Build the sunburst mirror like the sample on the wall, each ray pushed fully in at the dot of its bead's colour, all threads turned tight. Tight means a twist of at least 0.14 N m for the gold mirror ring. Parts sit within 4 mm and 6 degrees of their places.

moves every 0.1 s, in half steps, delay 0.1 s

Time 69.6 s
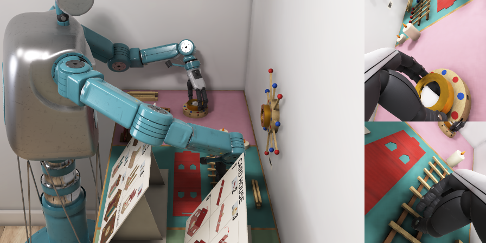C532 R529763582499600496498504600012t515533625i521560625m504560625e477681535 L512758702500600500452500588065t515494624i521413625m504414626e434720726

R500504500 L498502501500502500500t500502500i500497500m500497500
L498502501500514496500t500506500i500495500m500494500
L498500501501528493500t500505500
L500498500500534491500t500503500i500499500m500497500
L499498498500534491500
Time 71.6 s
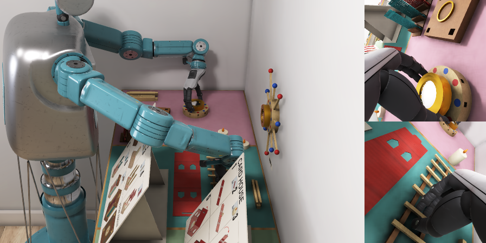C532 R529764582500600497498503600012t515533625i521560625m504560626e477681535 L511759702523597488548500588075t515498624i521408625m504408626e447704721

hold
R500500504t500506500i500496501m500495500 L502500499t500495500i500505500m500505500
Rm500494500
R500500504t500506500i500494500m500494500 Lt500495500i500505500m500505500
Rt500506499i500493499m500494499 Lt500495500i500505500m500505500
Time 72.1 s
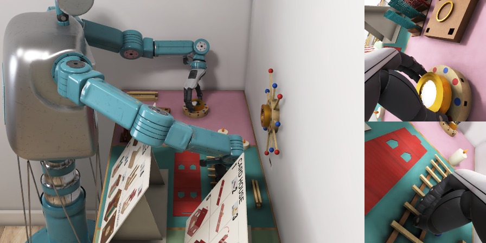C532 R529764582500600497498503600004t515537625i522556626m504556626e477681535 L512759702522597488548500588067t515494624i521412625m504413626e447704721

Rt501506498i499495498m500498499 Lt499500500i499500500m500505500
R500498500t501514495i499491497m500497498 L500500500t500495500i500503500m500501499
R500484500t502517493i499490495m500496497 Lt500487500i500508500m500503499
R500466504500502500500t502516494i499490496 Lt501478499i500513500m500506499
R497450524500506500500i499489496m500493497 Lt501478498i499514499m500507499
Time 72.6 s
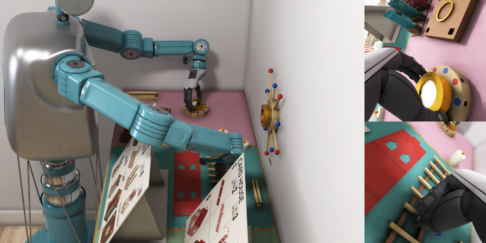C532 R529760583500600496499504600001t515539624i522555626m504555625e476679534 L512759702522597488548500588064t515492625i521413625m504414625e447704721

R493444549499512498500 Lt501478498i499515499m500508499
R489452576501518497500e507466505 L500504500
R488468595501522497500 L500506500
R490476606501522497500 L500510500
R489478609503522496500m501494497 L500512500
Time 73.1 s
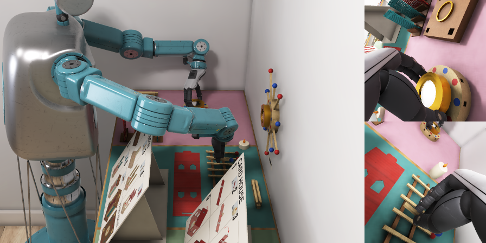C532 R527750603501600496515504599000t515539624i522554626m504555626e479671536 L512759702523597488548500588063t515492625i521414625m504414625e447704721

R490478608504524498500 L500516500
R492480607504524500500e534482554 L500518500
R497480607504524500500e533486560 Le499506498
R499482607504524500500
R502484608506524499500 L500518500
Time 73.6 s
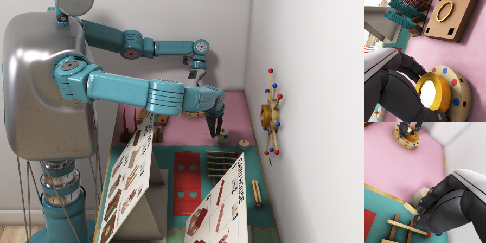C532 R526744632503600499535500594001t515539624i522554626m504555626e488665552 L511759702522597487548501588063t515492625i521414625m504414625e448703721

R502492608504524500500t501517494i498488495
R507502608505524502500
R508512607507524501500t502519493i499487495m500493497
R512522605506524499500t503521491i499486494e515528594
R515532603506522499500t503522491m500492496e508536594
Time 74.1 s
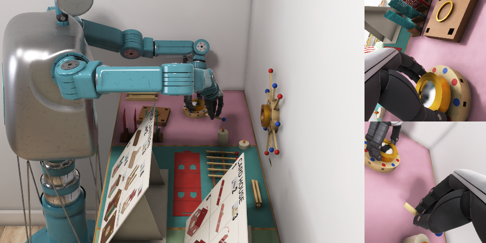C532 R527745661503600503554496584000t515539624i521554626m504555626e494667576 L511759702522597487548501588063t515492625i521414625m504414625e448703721

R516538596506520499500m501492496e502546592
R515540585506520499500i500485494e496548584
R512542571504516498500
R507544558504512498500
R500544538502508499500
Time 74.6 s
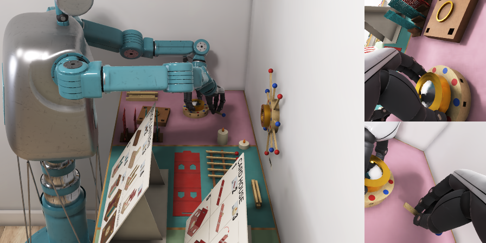C532 R530755683504600506566493575000t515539624i523554626m504555626e493679598 L511759702522597487548501588063t515492625i521414625m504414625e448704721

R498542522
R497534511t502518493i497488495m500493497
R497526506t502515495i498490496m500494497
R501514502
hold
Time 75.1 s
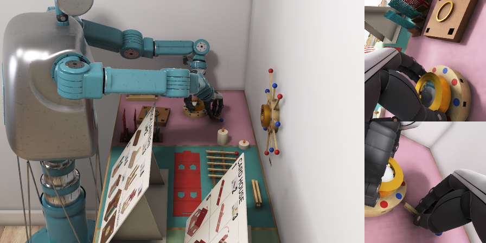C532 R528763686505600506567492574001t515539625i522554626m504555626e491685602 L511759702522597487548501588063t515492625i521414625m504414625e448704721

Rt502516494
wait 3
R503502501
hold
R503502501
R503502501
hold
hold
R499502503499506503500
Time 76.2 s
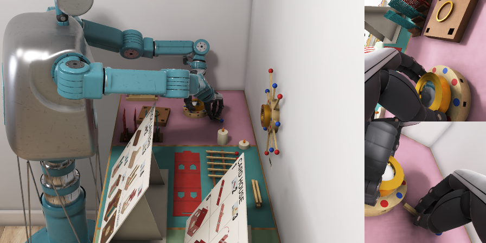C532 R529763686505600506567492574001t515539625i522554626m504555626e491685602 L511759702522597487548501588063t515492625i521414625m504414625e448704721

R494502506499512503500
R494502506499510503500
R494502506
R497502506
R497502506
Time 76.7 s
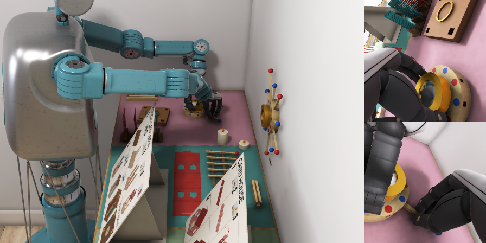C532 R527763687503600506572494570001t515539625i522554626m504555626e491685604 L511759702522597487548501588063t515492625i521414625m504414625e448704721

R497502506
R496502505
R496502505
R496502505t503517494i498489495m500493497
Rt504519493i498487495
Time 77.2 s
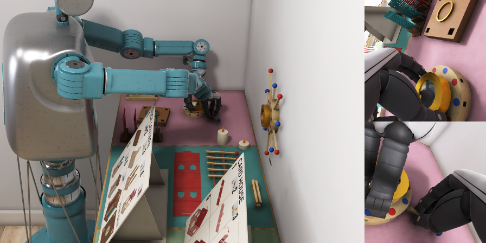C532 R526763688504600505572494569000t514539625i522554626m504555626e491686605 L511759702522597487548501588063t515492625i521414625m504414625e448704721

Rt504521492i498486494m501492496
Rt504522491
hold
Rt503517494i499489496m500494497
R499502503t501506498i500496499m500498499
R501502502t500499500i500501500m500501500
R503502501t500499500i500501500m500501500
Rt500498500i500502500m500502500
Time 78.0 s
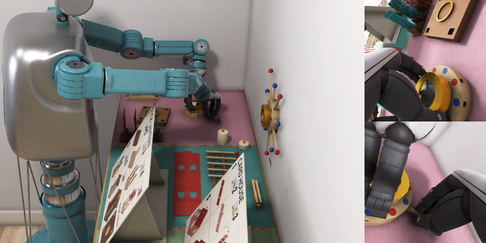C532 R526763688503600506572494570004t514537625i521555626m505556626e491686605 L511759702522597487548501588063t515492625i521414625m504414625e448704721

R503502501500502500500t500498500i500502500m500502500
Rt501495500i500506500m500505500
R509492495496498502500t501492499i500509499m500507499
R517482489492494507500t501494499i500507499
R535482476492494507500t500497500e504474495
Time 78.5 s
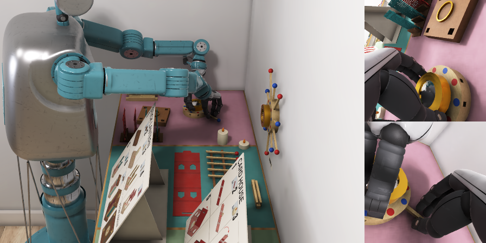C532 R528761687501600503571497571018t515530624i521563625m505563625e491684605 L511759702522597487548501588063t515492625i521414625m504414625e448704721

R547488465495494503500m499501500
R551496463496498502500
R547504470
R537514484
R529522495
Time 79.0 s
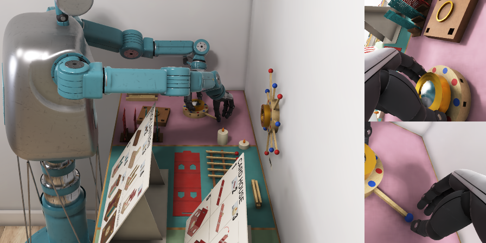C532 R539761679499600500569500572020t515529625i521565625m504564625e492684602 L511759702522597487548501588063t515492625i521414625m504414625e448704721

R519522506
R511518508
hold
R504504503
hold
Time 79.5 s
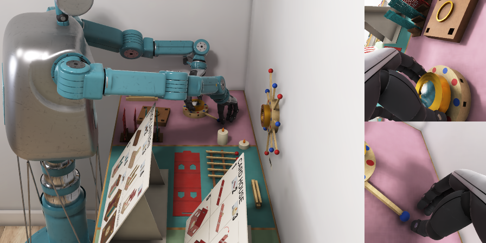C532 R541764680500600500569500572020t515529625i521565625m504564625e490688605 L511759702522597487548501588063t515492625i521414625m504414625e448704721

hold
R497504504500498500500
R493504508
R491504512
R491502512
